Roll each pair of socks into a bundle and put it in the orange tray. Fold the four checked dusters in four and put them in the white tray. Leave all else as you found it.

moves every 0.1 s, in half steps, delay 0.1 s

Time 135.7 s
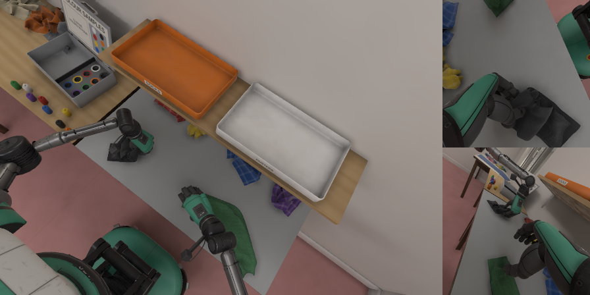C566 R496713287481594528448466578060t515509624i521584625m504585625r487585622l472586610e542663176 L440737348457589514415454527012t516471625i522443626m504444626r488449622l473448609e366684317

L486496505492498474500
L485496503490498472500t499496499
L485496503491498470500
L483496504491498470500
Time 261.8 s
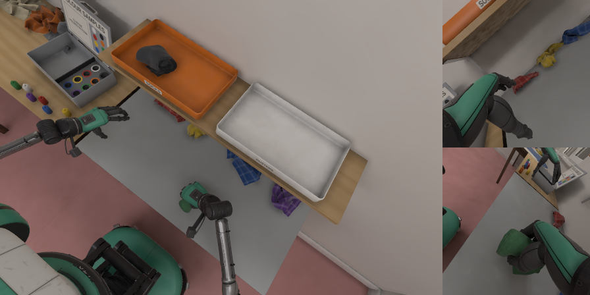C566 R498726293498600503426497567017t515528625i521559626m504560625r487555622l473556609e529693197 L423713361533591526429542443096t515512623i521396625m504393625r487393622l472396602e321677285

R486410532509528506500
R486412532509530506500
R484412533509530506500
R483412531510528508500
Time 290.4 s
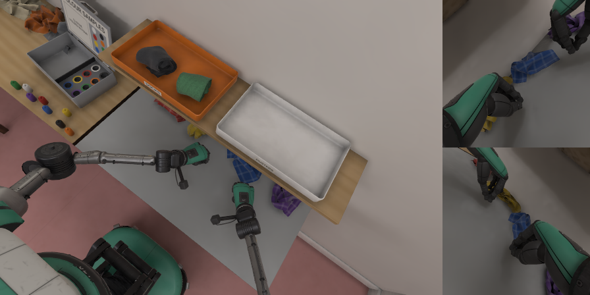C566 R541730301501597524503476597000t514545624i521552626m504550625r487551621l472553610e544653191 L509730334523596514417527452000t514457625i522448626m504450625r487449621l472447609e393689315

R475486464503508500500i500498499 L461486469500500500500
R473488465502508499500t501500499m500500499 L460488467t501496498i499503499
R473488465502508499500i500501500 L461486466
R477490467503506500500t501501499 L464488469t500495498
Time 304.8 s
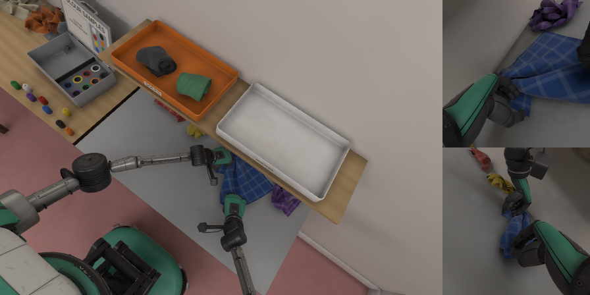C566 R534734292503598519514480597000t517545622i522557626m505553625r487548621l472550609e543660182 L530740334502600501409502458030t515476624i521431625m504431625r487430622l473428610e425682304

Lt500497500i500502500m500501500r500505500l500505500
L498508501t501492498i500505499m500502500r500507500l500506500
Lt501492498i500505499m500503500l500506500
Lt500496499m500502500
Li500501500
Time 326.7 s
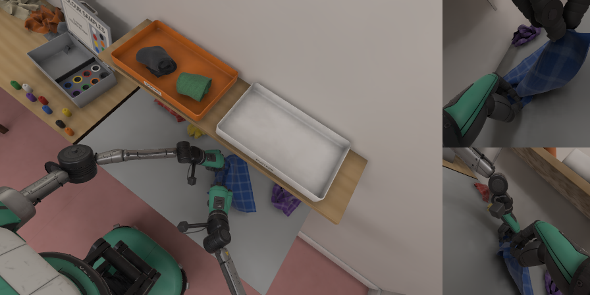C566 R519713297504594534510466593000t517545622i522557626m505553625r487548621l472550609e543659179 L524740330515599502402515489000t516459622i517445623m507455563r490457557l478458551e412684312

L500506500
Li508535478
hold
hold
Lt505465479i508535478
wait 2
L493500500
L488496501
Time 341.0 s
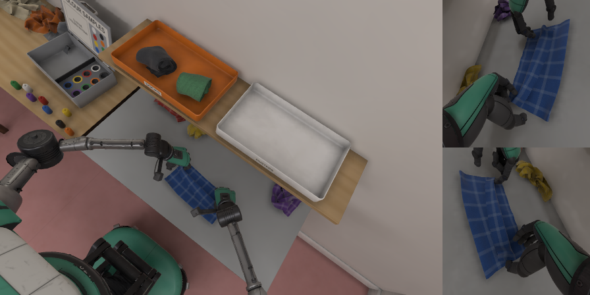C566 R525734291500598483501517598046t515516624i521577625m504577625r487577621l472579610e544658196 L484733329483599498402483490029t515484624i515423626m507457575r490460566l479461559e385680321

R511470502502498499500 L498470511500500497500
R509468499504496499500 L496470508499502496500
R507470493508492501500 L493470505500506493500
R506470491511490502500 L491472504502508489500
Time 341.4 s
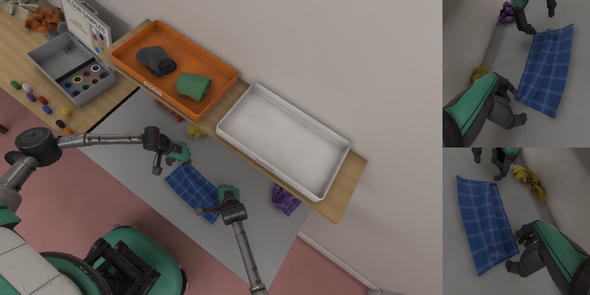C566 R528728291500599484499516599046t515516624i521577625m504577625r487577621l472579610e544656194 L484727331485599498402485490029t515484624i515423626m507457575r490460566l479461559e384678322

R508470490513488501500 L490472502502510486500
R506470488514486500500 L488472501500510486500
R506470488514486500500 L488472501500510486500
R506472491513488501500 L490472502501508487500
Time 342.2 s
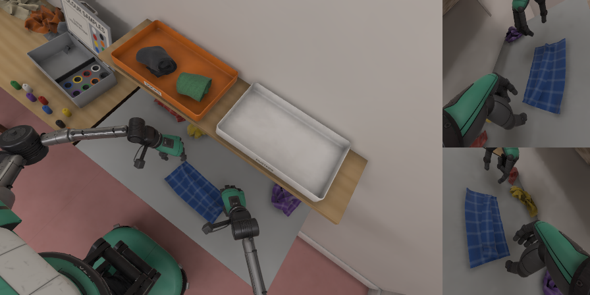C566 R530718288501600500485500599046t515516624i521577625m504577625r487577621l472579610e544654182 L481718332500600500400500501029t515484624i515423626m507457575r490460566l479461559e374676322

hold
Rt500497501i500504501m500495498r500499500
Rt500489501i498513501m500480487r501487496l501494499
Rt500479500i496521500m501472471r502468477l504476491
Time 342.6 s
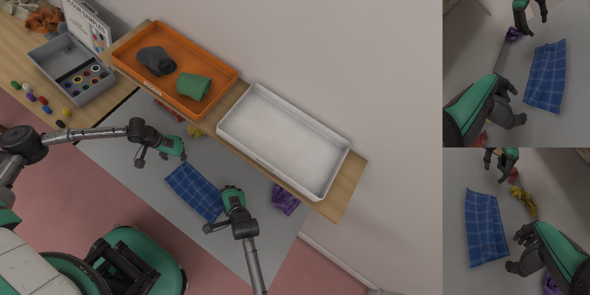C566 R530718288501600500485500599047t515514625i521580626m504574624r487577621l472579609e544654182 L481718332500600500400500501029t515484624i515423626m507457575r490460566l479461559e374676322

Rt500476498i495522498m502474458r502466458l507461471
Ri496515497m502487465r500478457l505469457
Rt500491498r501495470l502486464
Rm500500492r500500486
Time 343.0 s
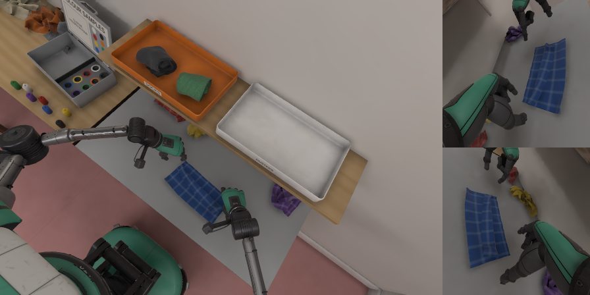C566 R530718289501600500485500599070t515489623i516605624m506544579r489539576l479538573e544654182 L481718332500600500400500501029t515484624i515423626m507457575r490460566l479461559e374676322

Rr500500495l501500495
Rt500502501i500497501r500500498l501501496 Lt500497500i500503500
R497500500500504503500t500508502i500492502 L500502500499496498500t500492500i500509500
R494502499501510504500t500512501i500489501l500501498 L500504497499490498500t500488500i500513500
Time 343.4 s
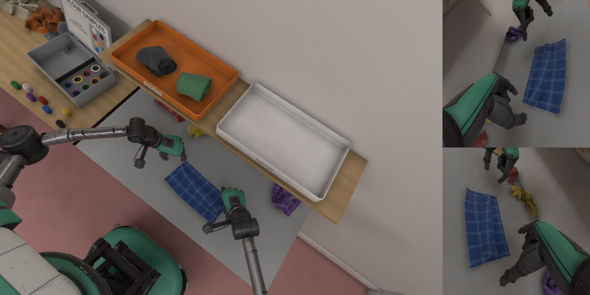C566 R530718289501600500485500599070t515489623i515604624m506544574r490540567l479539561e544654182 L481718332500600500400500501027t515482624i515424626m507457575r490460566l479461559e374676322

R492506496502516503500t500513501i500487501 L500506497497484500500t500489500i501513500
R491508494502520503500i500489500 L500508497496480498500t500490500i500507500
R491508494501522504500i500488500 L500508497496480498500t500496500i500505500
R492508496501522504500t500503498i500489500e499496496 L502506496496480498500t500497500i500502500e493500500
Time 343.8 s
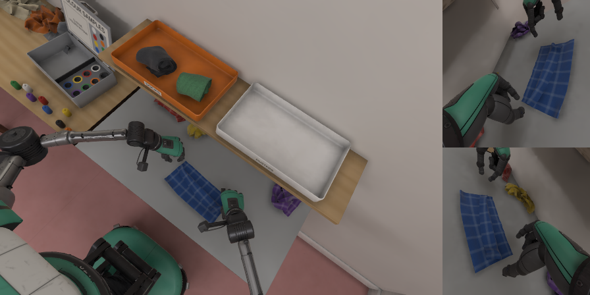C566 R528719288498600501498498600047t515504626i515588626m506544574r490540566l479539560e544655181 L481719331502600498401501488007t515469625i515438626m507457575r490460566l479461559e373678322

R490508497502522506500t500507499i500489500 L501508494496480498500t500495498i501508498m500500499
R490508497503522505500t500510500i500488500 L499508496496478498500t500498500i500501500m499500500
R489508495502522503500t500511500i500488500 L500508497496478498500i500499500
R491508494501522504500t500511500i500487500 L502506496496480498500
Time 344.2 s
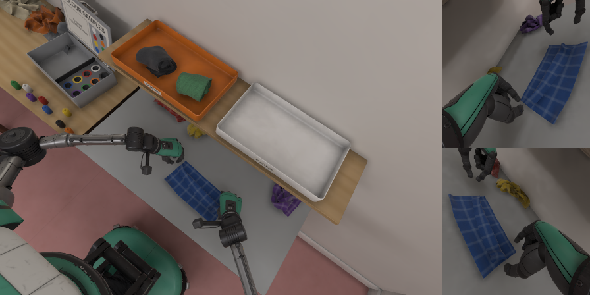C566 R526721287494600504515497599032t515511625i515573626m506544574r490540566l479539560e544655180 L482721331504600495404502473001t515466624i516442625m506457574r490460566l479461559e372678321

R491508494501522504500t500510500 L501506494496480498500
R491508494502522506500t500510500i500493500 L501508494496480498500
R489508495502522506500t500511500 L500510497496480498500
R490508497502520503500 L502508496496480498500
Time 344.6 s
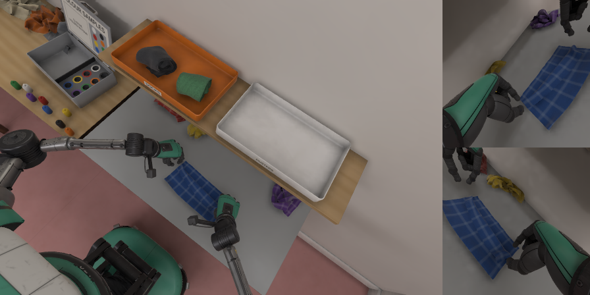C566 R524723286491599506531497595014t515524625i515562626m506544574r490540566l479539560e543657180 L482723330506600492409503458003t515466624i516441625m506456575r490460566l479461559e372680320

R489508495502520503500t501510497i502488496m500500499r500500499l500500499 L502508496496478498500
R489508495501522504500t500501500i500499500m500500501 L500508497496478498500
R489508495501522504500t500502499i500499499m500500501 L499508496496480498500
R490508497502522506500t501511497i502491496m500500498r500500498l501500498 L499508496496480498500
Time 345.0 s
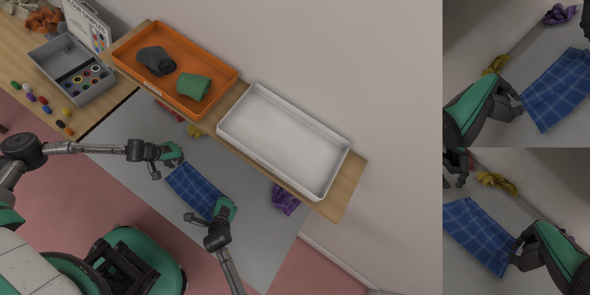C566 R522725285489599508546498589003t516532624i516556625m506544574r490540566l478539559e543659180 L482725329509599491417503444003t515466624i516441625m506456575r490460566l479461559e372683319

R491512494502522506500t499500501i499503501m500499500r500500501l501500500 L501512494496480498500
R491518494502520503500t500501500i500501500m500499500r500500501 L502518496496480498500
R490526497501514502500t500508498i500494498m500500498r500501499l500500499 L502526496496486498500
R492530499501508502500t500498501i499505501m500501500r500500501l500500501 L499532496499492498500
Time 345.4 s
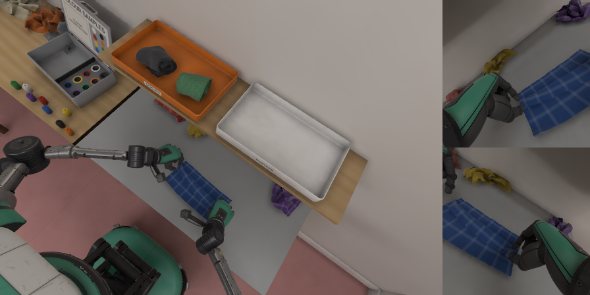C566 R520727284487599512558498581000t515535624i516556624m506543574r490540566l479539559e543661181 L483727328513599489425502434003t515466624i516441625m506456575r490460566l479461559e373686318

R492532499i499507502r500500501e500508510 L499534496
R494530499m500500502 L500534497
R497520500 L502520499
hold
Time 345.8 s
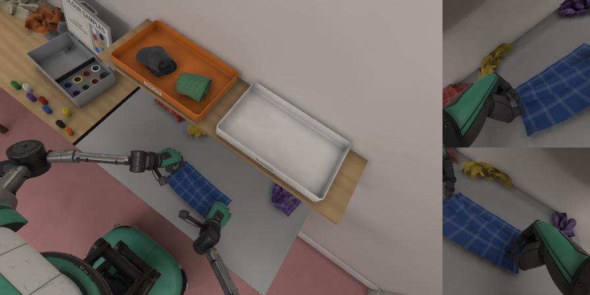C566 R518734284487598513561498579002t515534624i516559625m506544574r490540566l479539560e543663183 L483735327514598489428502431003t515466624i516441625m506456575r490460566l479461559e373689316

hold
hold
R500500500 L499502498
R500504500 L500506500
R500508500 L500508500e501496502
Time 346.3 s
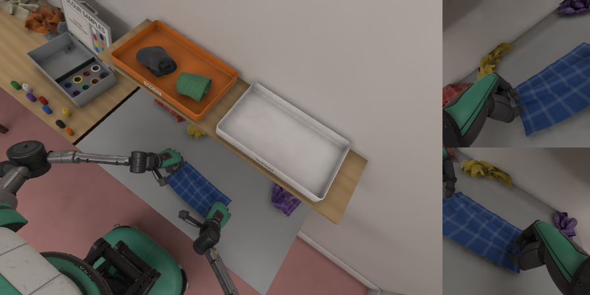C566 R518735284487598513561498579003t515533625i516559625m506544575r490540566l479539560e543664183 L483736327514598489428502431003t515466624i516441625m506456575r490460566l479461559e373689316

R500510500 L500508500
R500508500 L498508501
R499508498 L499508498
R500508500 L499508498
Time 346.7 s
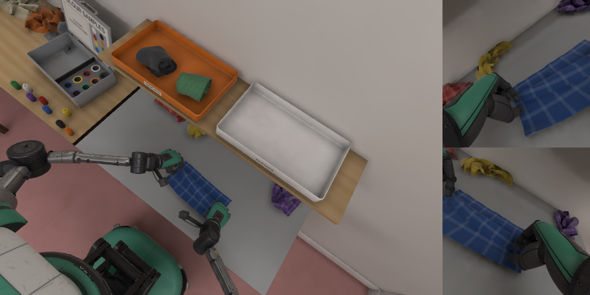C566 R518737284487598512561498579003t515533625i516559625m506544575r490540566l479539560e543664184 L483738327514598489428502431003t515466624i516441625m506456575r490460566l479461559e373689316

R500508500 L500508500
R500508500 L500508500
R500508500 L500508500
R500500500 L500500500
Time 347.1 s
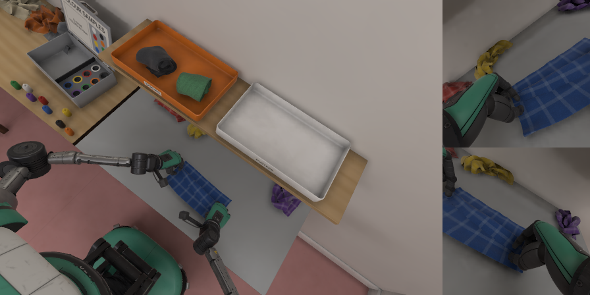C566 R518739284487598512561498579003t515533625i516559625m506544575r490540566l479539560e542665184 L483740327514598489428502431003t515466624i516441625m506456575r490460566l479461559e373690315

R500496500
L500500500t500501500i499498500
hold
hold
hold
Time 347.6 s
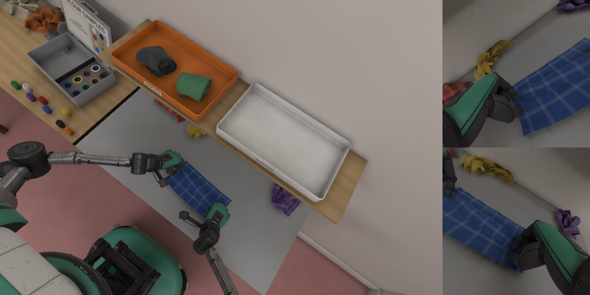C566 R518739284487598513561498579003t515533625i516559625m506544575r490540566l479539560e542665184 L483739327514598489428502431003t515467624i516440625m506456575r490460566l479461559e373690315

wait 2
R500502500 Li500498501
L500502500
R498502501
R498502501
Li499499500
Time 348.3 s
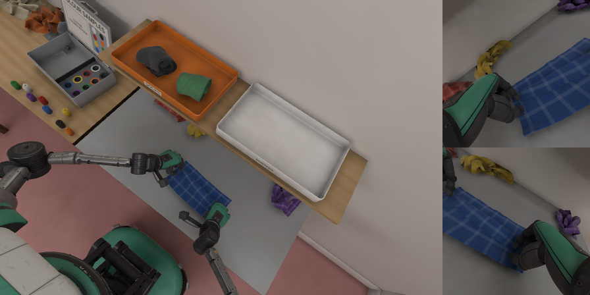C566 R518739284487598513561498579003t515533625i516559625m506544575r490540566l479539560e542666184 L483739327514598489428502431003t515466624i516440626m506456575r490460566l479461559e373690315

hold
hold
Rt499497500i499504500 Lt501504500i499495500
R501500502t500491500i499509500 L501502502t501511500i499488500
R503502505t500486500i499514500 L503502505t501519500i499481500
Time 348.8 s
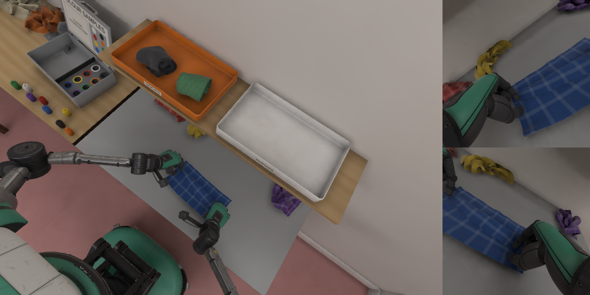C566 R518740285487598513561498579006t515532625i515561625m506544575r490540566l479539560e542666184 L483740327514598489428502431005t515468624i515439625m506456575r490460566l479461559e373690315

R503504505t500483500i500517500 L505500504t500526499i499475499
R503504505t500482500i500518500 L505500504t500529498i500472498
R503502505t500479499i500520500 L505502504t500529496i500472496
R503502505t499474498i500524499 L506500505t500522496i501479496
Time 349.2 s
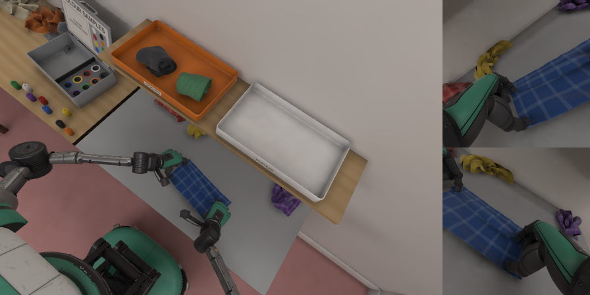C566 R519740286487598513561498579033t516515625i515581625m506544574r490540566l479539560e542666185 L484740328514598489428502431049t516497623i515409624m506457575r490460566l479461559e374690315

R503504505t500469496i501527496 L505500504t499510498i500501501
R503502505t500476495i501513498 L503500505t499492502i500511503
R503500505t500487496i500501500 L505502504t499486504
R503500505t500499500i499495502 L505500504t500487504i500511502
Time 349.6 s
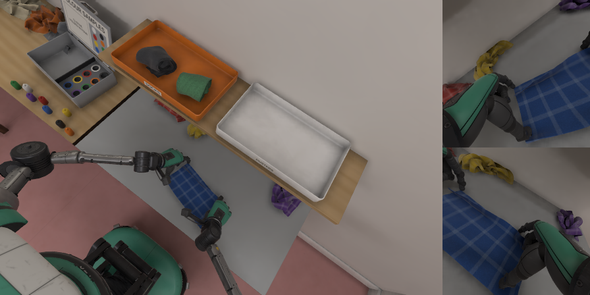C566 R520741287487598512561498579079t515482621i516607623m506544574r490540566l479539560e542666186 L485740329513598489428502431060t515506622i515406624m506457575r490460566l479461559e375690315

R503500505t499509504 L505502504t501481503i501519501m501500497r500500498l500500498
R503502505t500511504i500498501 L503504505t501473500i502527499r500500497l501500497
R505502507 L503504505t500478499i501518498m500500497r500500497
R505504507t500507502 L505504507t500485498i501510498m500500497r500500497l501499497
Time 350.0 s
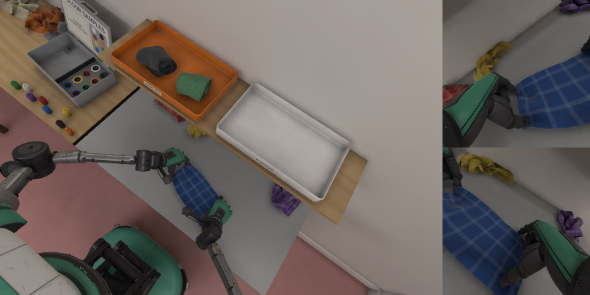C566 R520741288487598512561498579071t515487623i515603625m506544574r490540566l479539560e542666187 L486739330513598489427502431026t516485625i516430625m506456572r490460564l479461557e376690316

R505504507 L505504507t499491498i499505499m500500497r500500497
R503502505t499507502 L505502507t499496499i499502500m500500497r500500497l500500498
R503502505t499507502 L505502507t499499500m500500497r500500497l500500498
R506504505t499507502 L505502507i500500501m500500497r500499498l500499498
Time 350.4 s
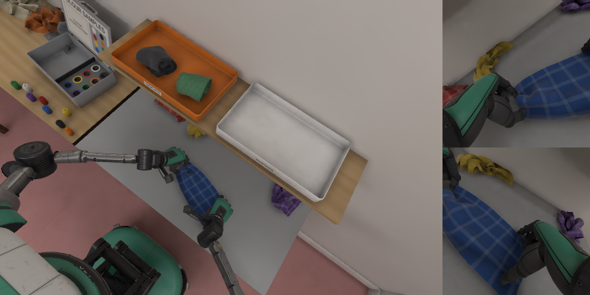C566 R521741289486598512561499579068t516490624i515602625m506544574r490540566l479539560e542666188 L487740331513598489428502431013t516474623i516436624m506456568r490460560l479460554e377690316

R506504505 L505500504t499501501i499499501m500500499r500498500l500499500
R505502504t499506502 L505502504m500500501r500499502l500500501
R505502504 L505502504m500500503l500501502
R506504505 L503502505i500501500m500500503r500501503l500501502
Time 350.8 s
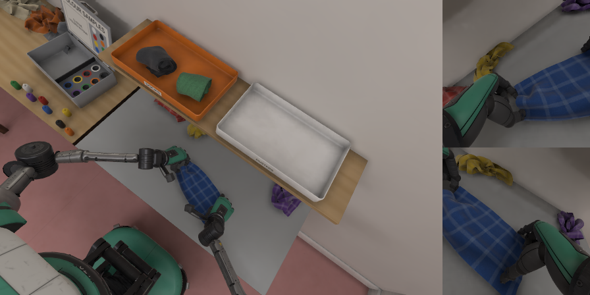C566 R522740290486598512561499579066t516492624i515602625m506544574r490540566l479539560e542666188 L488740332514598489428502431015t515476624i515435625m506457567r490459560l479460554e378690316

R505504507t498505501 Li500501500m500500503l500501502
R505502507 Lm500500503r500500502l501500502
R506502505
R505504504t499504501 Lr500500501l500500501
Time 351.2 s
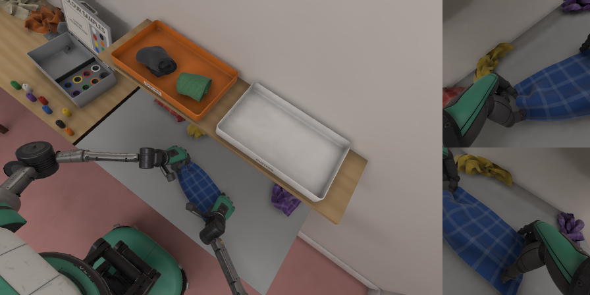C566 R523740291486598512561499579064t515494625i515602625m506544574r490540566l479539560e542666189 L488740332514598489428502431015t515476624i515435625m507457571r490459563l479461557e379690316

R505504504t499503500 Lm500500501r500500501l500500501
R505502507t499502500
R505502507
R503502505 Lm500499501l500500501
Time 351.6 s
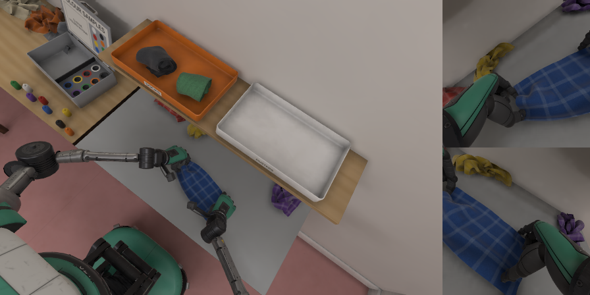C566 R524740292486598512561499579064t515494624i515602625m506544574r490540566l479539560e542666190 L488740332514598489428502431015t515476624i515435625m507457572r490459564l479461558e379690316

Lr500500501
Rt500502501
hold
Rt500501500
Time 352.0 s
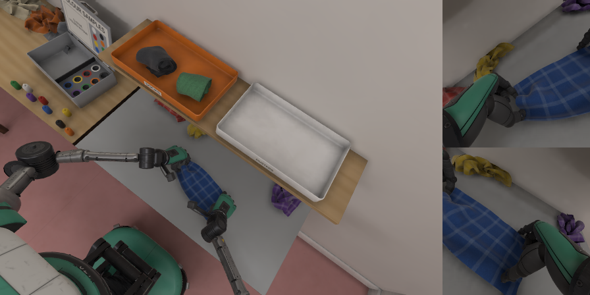C566 R524740293487598512561499579065t515493624i515602625m506544574r490540566l479539560e542667190 L488740332514598489428502431015t515476624i515435625m507456572r490459565l479461559e379690316

Rt500501500
hold
R501500502t500504500i500497500 L498500501
R502490503t501509500i500491500 L497490502t500501500i500497500m500500501
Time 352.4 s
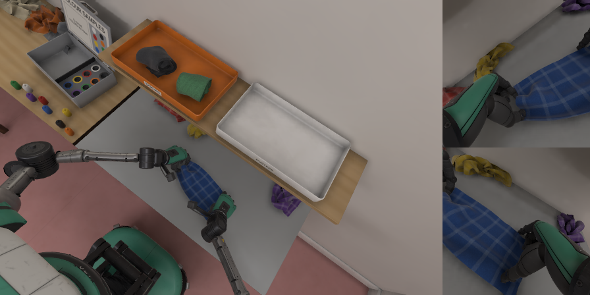C566 R524740293487598512561498579065t515493624i515602625m506544574r490540566l479539560e542667190 L488740332514598489428502431015t515476624i515435625m507456573r490459565l479461559e379690316

R506480505499498498500t501512500i500488500 L493478505500502500500t500503500i500493500r500501501l500500501
R506468505498486497500t500511500i500488500 L490466507501514502500t500505500i500491500m500500502
R506462505499474496500t500510501i500489501m500500499r500500499l500500499 L490462507502528503500
R507460503499470496500t501529497i502472497m500500497r500500497l500500497 L490462507504534502500
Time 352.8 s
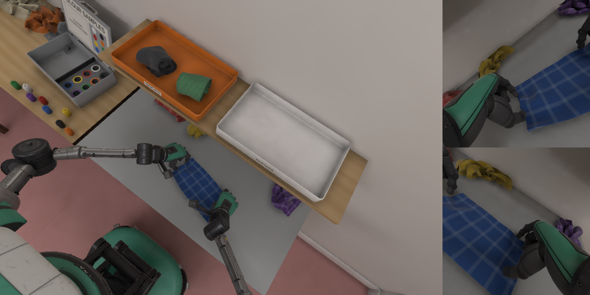C566 R525735294487599510555498583044t515506624i515587625m506544574r490540566l479539560e543665190 L487734333512599489423502436022t515479624i515428625m507456574r490460566l478461559e377688317

R510464500497470495500t500503500i500497500m501500500r500500499l501500500 L490466507504534502500
R509468499498468494500t499495500i499507500m500500501r500500501l500500501 L489470505505532504500
R509472496500466493500 L489472505507530503500
R511474492500466493500t500494500 L487476502507530500500
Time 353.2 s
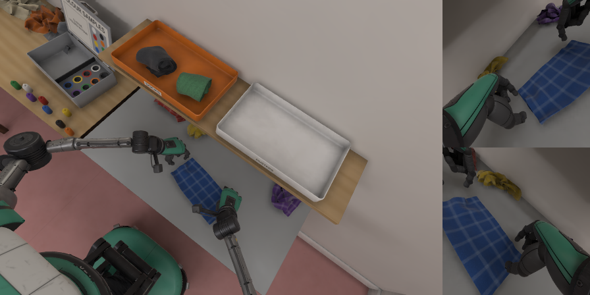C566 R527729294489599507537498593031t515515625i516579626m507544574r490540565l479539559e544660187 L485728335507599490411502455024t515481624i515426625m507456575r490460566l478461559e375682320

R510474490500468493500 L487476502507530500500
R510474490500468490500l501500500 L488476501508530501500
R509476491499466491500e501480492 L488476504508530501500
R509476491500466493500e501480492 L488476504508530501500
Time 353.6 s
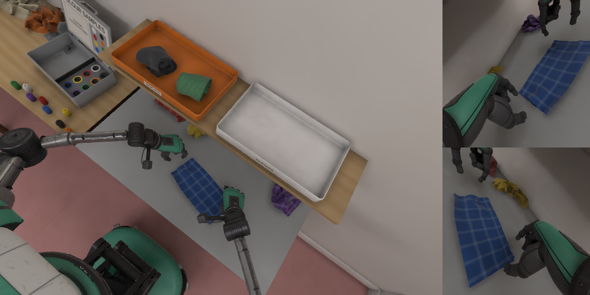C566 R530723292495600505510496599040t515509625i515584626m506544574r490540566l479539560e544656184 L482722335505600495402504479024t515481624i515426625m507456575r490460566l478461559e373679321

R511476492500468493500 L488478501506528501500
R509480491500474493500 L490482500506524501500
R507482495501480494500 L491486501506518501500
L496492501503510500500e500490503
